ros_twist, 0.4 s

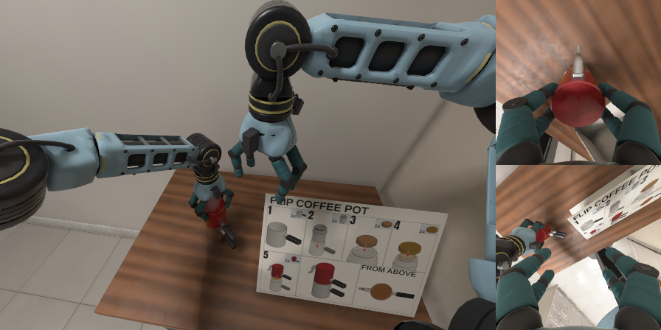R 370 -110 391, 0 0 -100, -80 -61 -1, 76, tips 19 -46 131, 19 46 131, -19 46 131, -19 -46 131. L 502 -2 150, 1 0 -100, 42 -91 0, 55, tips 19 35 130, 19 -36 131, -19 -36 131, -19 36 131. Base. Camera 129 -21 663, 71 -17 -69, -23 -97 0

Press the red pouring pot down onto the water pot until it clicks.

right_twist: {linear: {x: 0.005, y: -0.001, z: -0.002}, angular: {x: 0.00, y: 0.00, z: 0.00}}
right_gripper: {position: 0.075}
right_thumb: {thumb_x: 0.000, thumb_y: 0.000, thumb_z: 0.000}
right_index: {index_x: 0.000, index_y: 0.000, index_z: 0.000}
right_middle: {middle_x: 0.000, middle_y: 0.000, middle_z: 0.000}
right_ring: {ring_x: 0.000, ring_y: 0.000, ring_z: 0.000}
left_twist: {linear: {x: 0.002, y: -0.001, z: 0.057}, angular: {x: 0.00, y: 0.00, z: 0.00}}
left_gripper: {position: 0.040}
left_thumb: {thumb_x: 0.000, thumb_y: 0.000, thumb_z: 0.000}
left_index: {index_x: 0.000, index_y: 0.000, index_z: 0.000}
left_middle: {middle_x: 0.000, middle_y: 0.000, middle_z: 0.000}
left_ring: {ring_x: 0.000, ring_y: 0.000, ring_z: 0.000}
cmd_vel: {linear: {x: 0.000, y: 0.000}, angular: {z: 0.000}}
